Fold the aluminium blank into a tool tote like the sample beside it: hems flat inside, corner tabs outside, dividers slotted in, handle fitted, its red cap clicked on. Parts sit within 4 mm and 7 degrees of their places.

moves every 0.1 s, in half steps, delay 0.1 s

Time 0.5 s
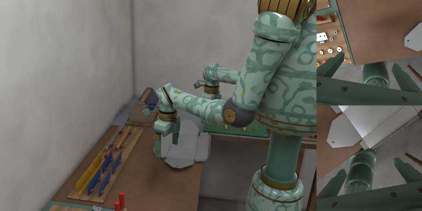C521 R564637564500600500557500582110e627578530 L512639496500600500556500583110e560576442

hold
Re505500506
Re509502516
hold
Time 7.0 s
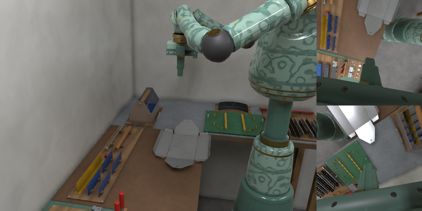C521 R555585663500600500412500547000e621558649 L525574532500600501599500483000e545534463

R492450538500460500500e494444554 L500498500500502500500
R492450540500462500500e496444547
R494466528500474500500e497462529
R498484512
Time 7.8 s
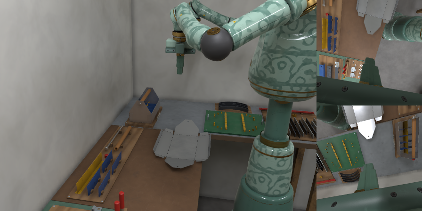C521 R553574672501600500402501520000e620545663 L525574531500600501598500481000e545533463

R502508499e506500509 L502506499e497502499
R502516499e509498516 L502514499e495502498
R500522500e508502520 L500522500e492504497
R500526500e507510517 L500528500e494512496
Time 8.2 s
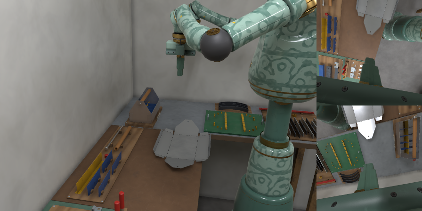C521 R553577672501600500402501520000e621545664 L525576532500600500598500481000e544533463

R500534500e506520515 L500534500e494520496
R500540500e505526513 L502540499e495528498
R502546499e506532510 L500544500e497534497
R503550501e507534508 L502550499e499536498
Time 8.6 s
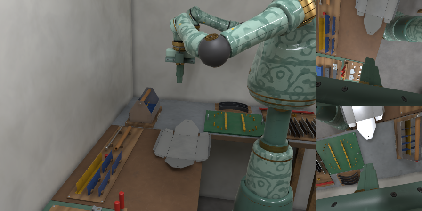C521 R553585672501600500402501520000e622548667 L525584532500600500598500481000e543537462

R502548499e505534507 L502548499e499534498
R502546499e503534507 L502546499e497534499
R500544500e503534507 L500544500e497536499
R500540500e500534506 L499540498e497536499
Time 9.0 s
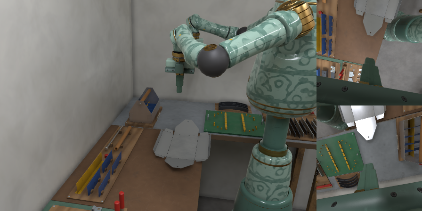C521 R553595672501600500402501520000e623555669 L525594532500600500598500481000e543544461

R500538500e502534506 L499538498e497536499
R502542499e502536506 L502540499e497536499
R502544499e502538506 L502544499e497538499
R502544499e502538506 L500546500e497540499
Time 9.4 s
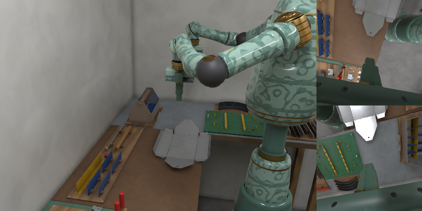C521 R553604672501600500402501520000e623563670 L525603532500600501598500481000e543552461

R500542500e500536506 L500544500e496540502
R500544500e500538504 L500544500e496540502
R500542500e500538504 L502542499e496538500
R502544499e502540504 L502544499e497540499
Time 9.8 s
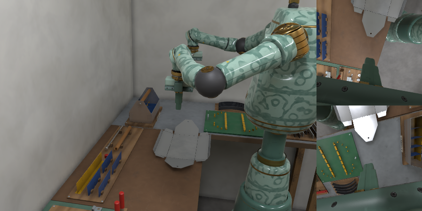C521 R553613672501600500402501520000e624571671 L525612532500600500598500481000e542560461

R502544499e502538506 L502542499e496540502
R502542499e500538506 L500542500e496540502
R500544500e500540504 L500544500e496540500
R500544500e500540504 L500546500e496540500
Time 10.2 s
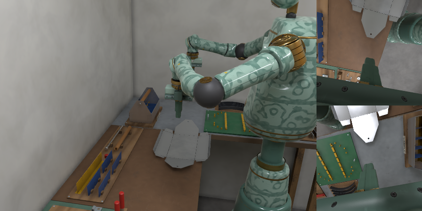C521 R553622672501600500402500520000e624579672 L525621532500600500598500481000e541569461

R500544500e500538504 L500542500e496540500
R502540499e500536506 L502540499e496538500
R502540499e500538506 L502540499e496538500
R502544499e500540504 L502544499e496542500
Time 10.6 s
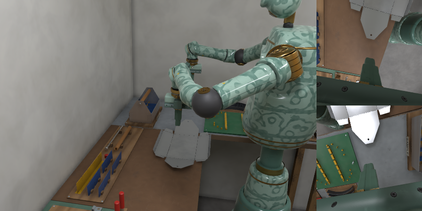C521 R553631672501600500402501520000e624587673 L525630532500600500598500481000e541577460

R500544500e500538504 L500544500e496540500
R500540500e500536504 L500542500e496538500
R500538500e498534505 L500538500e496536500
R502540499e499536507 L502538499e494538500
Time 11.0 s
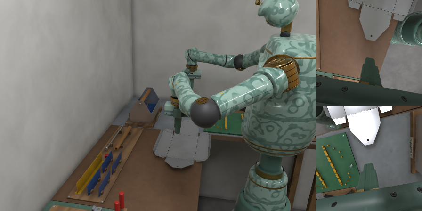C521 R553640672500600500402500520000e624595674 L525639532500600500598500481000e540585460

R502542499e499538507 L502540499499500498500e494540500
R500542500e499538507 L500544500e494540500
R500542500e498538505 L500544500e493540499
R502542499e499538507 L500542500e495540498
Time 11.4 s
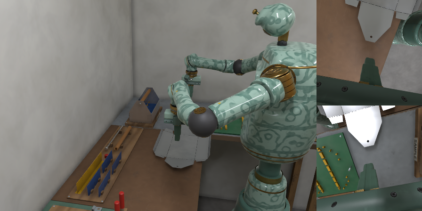C521 R553650672501600500402500520000e624604676 L525649532501600500598499481000e538595460

R502540499497500499500e499538507 L502540499e493538499
R502542499e499538507 L502542499e493540499
R500542500500500500500e499538507 L500542500e493540499
R500542500e499538509 L500540500e493538499
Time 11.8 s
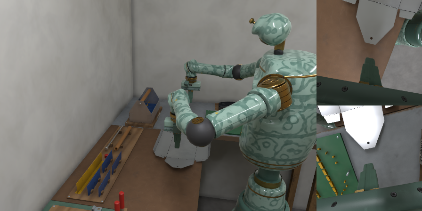C521 R553658672501600499402501520000e624610677 L525657532501600500598499481000e537601460

R500540500e499538509 L502540499e492540497
R502544499e499538509 L502544499e492542497
R502544499e499538509 L500544500e491540499
R500540500e499536509 L500540500e490536497
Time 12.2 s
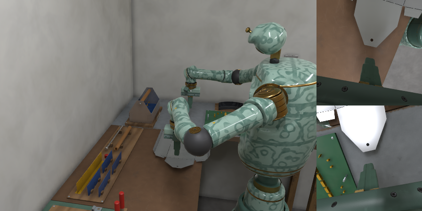C521 R553667672501600500402501520000e624618679 L525666531501600500598499481000e535610460

R500532500e500532511 L500534500e490534497
R502524499e500526511 L500526500e490530497
R502518499e499518509 L502518499501500502500e493520499
R501512502e500508504 L502512499e495508498
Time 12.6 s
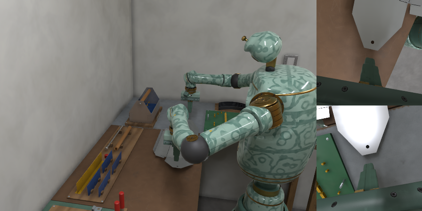C521 R553674672501600500402501520000e624625681 L525673532501600500598499481000e533617459

R502506499
hold
hold
hold
R495528493501500502500 L503530501
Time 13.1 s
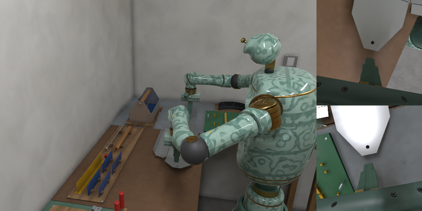C521 R553675672501600500402501520000e624626681 L525674531500600501598500481000e533618459

R492556490 L504558500
R494566491 L504568500
R498554494 L503554501
R500532494 L502532504
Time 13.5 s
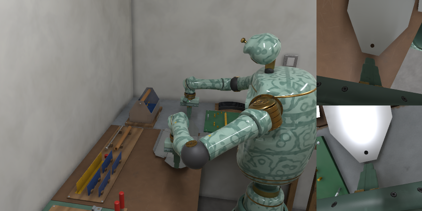C521 R552683670500600500402500520000e624631680 L526683532500600500598500481000e534623460

R501510491 L501510508
R500496489 L502496510
R499490487498500501500 L505488511500500500500
R497480482 L506478515
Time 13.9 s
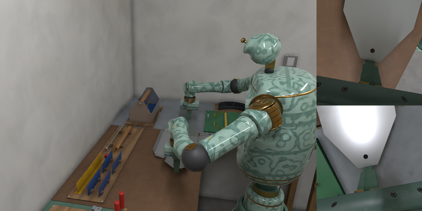C521 R552687670500600501402500520000e624632679 L526687532500600500598500481000e534625461

R495470478 L506468519
R495460472 L507458527
R495452465 L509450533
R492446458 L510446541
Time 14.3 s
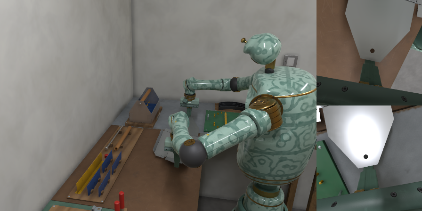C521 R552681667500600501402500520000e623630680 L526680535500600499598500481000e532622463

R491442452 L511442547
R489442442 L513440557
R488444434 L515442567
R486452430 L514454570
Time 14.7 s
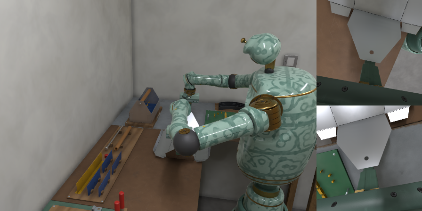C521 R550670658500600500402500520000e618625680 L528669544500600500598500481000e527615472

R486464430 L513464568
R489476435500500500500 L512476562
R491484445 L511484554
R494492459 L510492541
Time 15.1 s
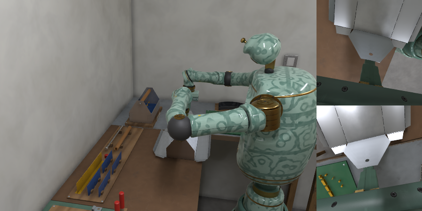C521 R547662644500600500402500520000e609621678 L531661558500600499598500481000e523609486

R498496473 L507496527e499506529
R498498486 L505498513
L502498504
hold
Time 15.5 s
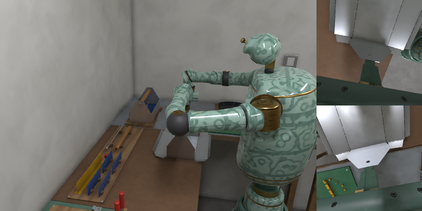C521 R546661638500600500402500520000e605620676 L532660564500600500598500481000e522609493

hold
R498498490 L503500507
R497498482 L503500514
R498500484 L503500512
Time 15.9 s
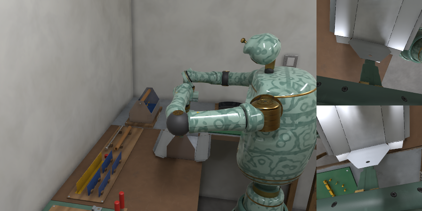C521 R545661636500600500402500520000e604620676 L532660566500600500598500481000e522609494

R494500496 L507500501
R470504512 L531506485
R443510523e471518477 L558514474
R425516522 L576518475
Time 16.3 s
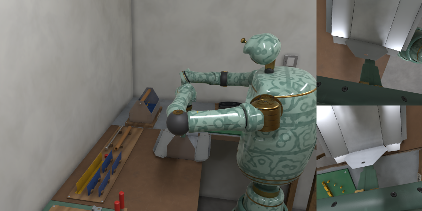C521 R541662637500600500402500520000e602620675 L536661565500600500598500481000e522609494

R418520512 L581520486
R420524496 L581524503
R424528479 L579528519
R431532463 L573532535e507528564
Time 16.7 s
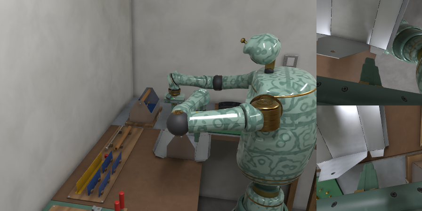C521 R525666638501600499402501520000e592624666 L553666563500600500598500481000e523610496

R436534455 L564534545e512532571
R440536449 L561536549e517534573
R442536448 L558536552
R446538447 L557538555
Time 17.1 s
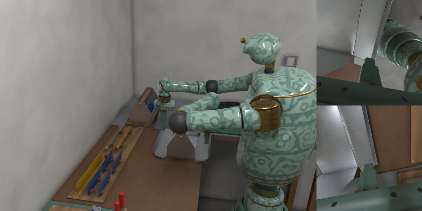C521 R512674629501600499402501520000e581627653 L566673572500600500598500481000e525616510

R449540445 L552540554
R457544442 L544546555
R467550440 L534552557502502499500
R478556440 L522558558e540554540
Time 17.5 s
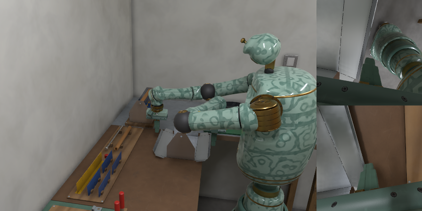C521 R502683617501600499402501520000e573628637 L576682584500600499598500481000e531622525

R488556444 L511556554e539552532
R504538462 L494536537
R518516482 L481514516
R522500495 L477500507
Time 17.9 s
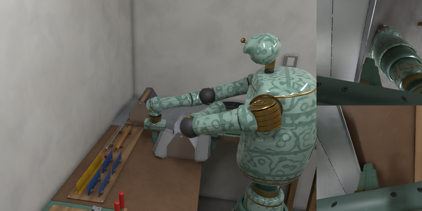C521 R501692608500600500402500520000e570630625 L577692593500600500598500480000e538631532

R520496496 L482496503
R517492495 L477490503
R516490496 L477486503
R516482496 L477480503502500504500
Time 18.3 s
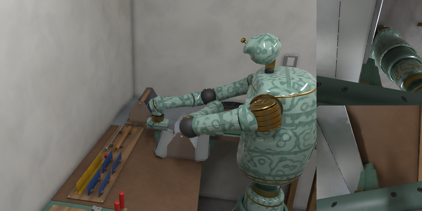C521 R504690608499600500402499520000e573633631 L575690594501600500598499480000e537630532

R517476495498500496500 L477474503502500506500
R522474495497500488500 L474472504503500512500
R527472493496500480500 L469472504504500520500
R534474493494500474500 L464474506504500526500
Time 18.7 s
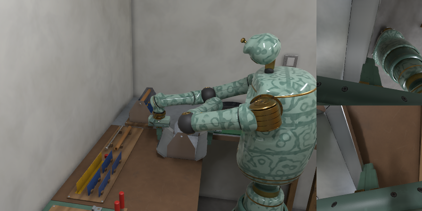C521 R508685607506600499402506520000e572631632 L571685595494600502598506480000e536625532

R536478492494500470500 L459476506506500530500
R537484491493500468500 L457482507507500532500
R537490491494500470500 L455486507506500530500e499482509
R536496492495500476500 L459492506504498524500
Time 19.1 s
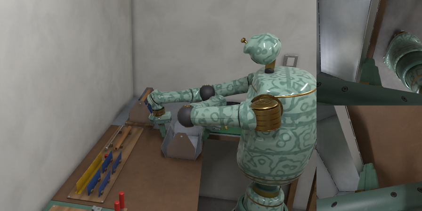C521 R514681606523597495405524519000e570628629 L565681596476597505595524480000e535620534

R532500493498500484500 L466496505502498516500
R526502496498500490500 L472500505502500510500
R522504495 L476502504
R514504497
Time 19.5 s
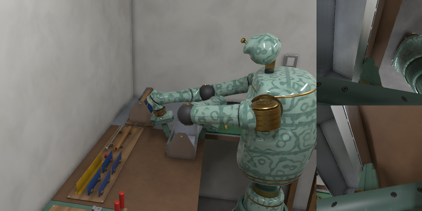C521 R519680605532594493407533519000e570627629 L559680597467594507592534481000e535618535

R506500498500500500500 L491500499500500500500
R494480500502500510500 L503480497497500488500
R486458508503500523500 L511456491495500476500
R498448531507500532500 L502446469494500470500
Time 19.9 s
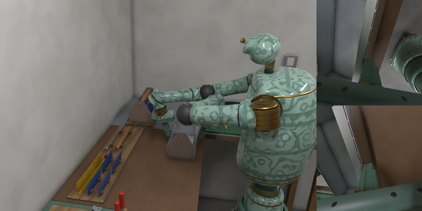C521 R518677605525597494405526519000e571627635 L560676596475597505595526481000e533616533

R519458551507500534520 L485458448493500466520
R531484554507500532500 L470484443493500466500e470516421
R532506545504500526500 L470506452494500470500e481530432
R521512526502500516500 L482512471
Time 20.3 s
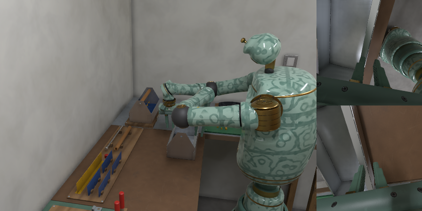C521 R523672615502600499402502520020e582631652 L555672586498600501598503480020e528617519

L493506488498500494500
hold
hold
hold
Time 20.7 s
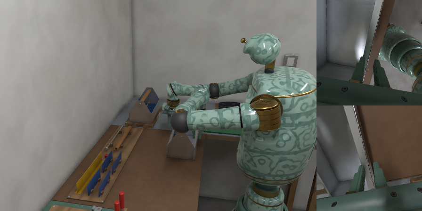C521 R524673616499600500402499520020e584632654 L554673585500600500598500480020e527618517

hold
R503504501 L500506500
R503512501 L498516501
R504524500e509522494 L496524502
R508530499e510528494 L496528500
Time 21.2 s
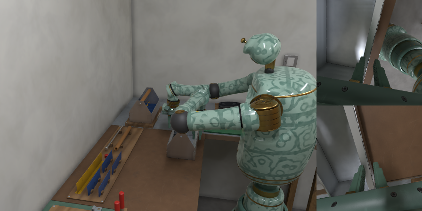C521 R524674616499600500402500520020e585633653 L554674585500600500598500480020e527619517

R507534497 L496536500
R504538498 L500536500
R502534499 L504532498
R502536499499500498500 L504532498
